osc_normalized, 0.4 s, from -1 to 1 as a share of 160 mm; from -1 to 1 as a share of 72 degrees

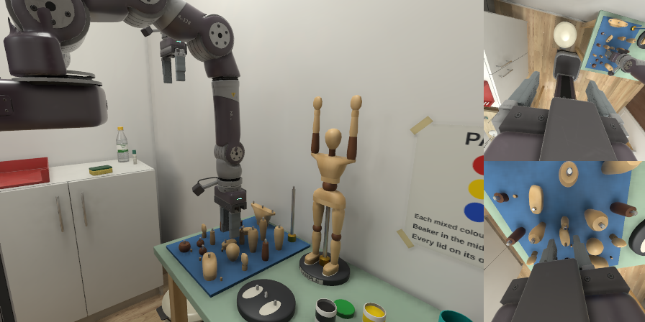R 408 -205 58, 0 0 -100, -7 -100 0, 34. L 401 104 490, 0 0 -100, 0 -100 0, 94. Base. Camera 24 -757 400, 60 77 -21, 79 -61 0

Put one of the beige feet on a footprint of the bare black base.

[-0.003, -0.002, -0.026, 0.000, 0.000, 0.000, 0.27, 0.000, 0.000, 0.000, 0.000, 0.000, 0.000, -1.00, 0.000, 0.000, 0.000]
